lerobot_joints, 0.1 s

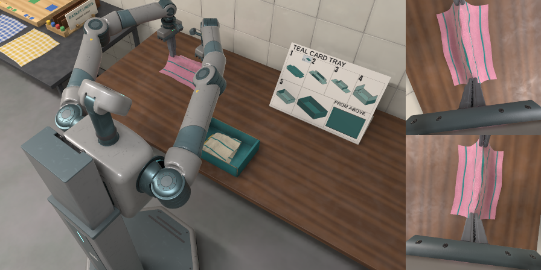R joints 103 -16 -112 29 -56 84 134, 738 149 75, 0 12 -99, 100 -3 0, 2. L joints 107 37 -110 64 106 -87 -68, 743 365 75, 0 0 -100, -100 3 0, 2. Torso joints 509. Base. Camera -333 -737 1257, 48 42 -77, 62 -78 -4
{"right_j1.pos": 103.3, "right_j2.pos": -16.4, "right_j3.pos": -112.4, "right_j4.pos": 28.7, "right_j5.pos": -56.1, "right_j6.pos": 84.5, "right_j7.pos": 133.9, "right_grip.pos": 2, "left_j1.pos": 107.5, "left_j2.pos": 37.2, "left_j3.pos": -109.9, "left_j4.pos": 64.4, "left_j5.pos": 106.3, "left_j6.pos": -87.5, "left_j7.pos": -67.5, "left_grip.pos": 2, "t1.pos": 508.5, "forward.pos": 0.0, "left.pos": 0.0, "turn_left.pos": 0.0}

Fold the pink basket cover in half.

{"right_j1.pos": 105.5, "right_j2.pos": -17.4, "right_j3.pos": -111.6, "right_j4.pos": 26.2, "right_j5.pos": -55.4, "right_j6.pos": 88.2, "right_j7.pos": 132.8, "right_grip.pos": 4, "left_j1.pos": 110.0, "left_j2.pos": 37.5, "left_j3.pos": -109.1, "left_j4.pos": 64.8, "left_j5.pos": 106.9, "left_j6.pos": -90.4, "left_j7.pos": -66.8, "left_grip.pos": 1, "t1.pos": 508.8, "forward.pos": 0.0, "left.pos": 0.1, "turn_left.pos": 0.0}
